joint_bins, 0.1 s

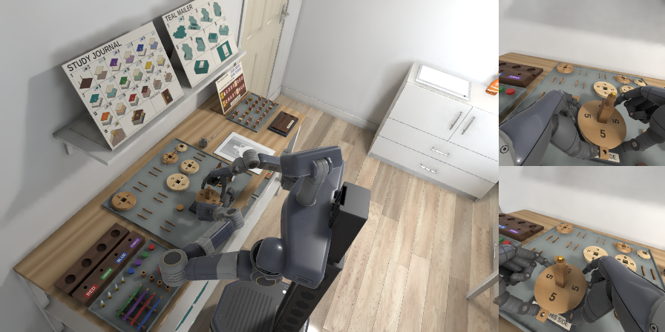R joints 86 57 -86 129 57 -67 51, 415 -182 80, 6 47 -88, 100 -8 2, 55, tips 15 -1 124, 15 95 125, 6 43 74, -10 41 66, -22 39 59. L joints 14 78 -103 119 17 -80 147, 407 -97 79, 20 -66 -72, -96 -28 -1, 54, tips 15 0 124, 15 -94 125, 6 -43 74, -10 -41 66, -21 -39 59. Torso joints 476. Base. Camera 106 822 1321, 12 -70 -70, -94 -31 15

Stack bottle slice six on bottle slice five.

124 132 136 129 134 124 131 162 128 122 128 128 134 128 128 128 128 128 128 128 128 128 128 128 130 133 130 133 125 125 163 128 135 128 128 121 128 128 128 128 128 128 128 128 128 128 128 128 128 128
